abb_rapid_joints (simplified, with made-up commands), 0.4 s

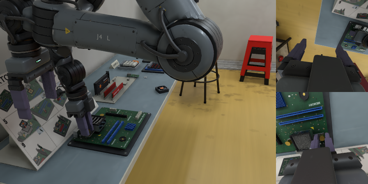R joints 45 3 -109 76 -60 -32 -17, 218 28 52, -12 1 -99, 5 100 0, 21. L joints -38 6 -4 142 7 -103 0, 212 242 265, 0 0 -100, 0 -100 0, 94. Torso joints 714. Base. Camera -187 721 550, 27 -86 -42, -96 -27 -5
T_ROB_R: MoveAbsJ [44.8,3.1,-108.6,76.4,-59.8,-32.3,-16.5], v10, fine, tool0;
T_ROB_R: g_MoveTo 20.7;
T_ROB_L: MoveAbsJ [-38.3,5.6,-4.5,141.6,7.3,-103.1,-0.1], v10, fine, tool0;
T_ROB_L: g_MoveTo 94.0;
Set_torso [714.4];
Set_base [0.0,0.0,0.0];

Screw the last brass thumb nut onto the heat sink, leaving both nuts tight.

T_ROB_R: MoveAbsJ [50.2,-0.4,-119.7,80.9,-55.0,-35.0,-37.1], v150, fine, tool0;
T_ROB_L: MoveAbsJ [-38.4,5.7,-4.5,141.6,7.3,-103.0,0.0], v10, fine, tool0;
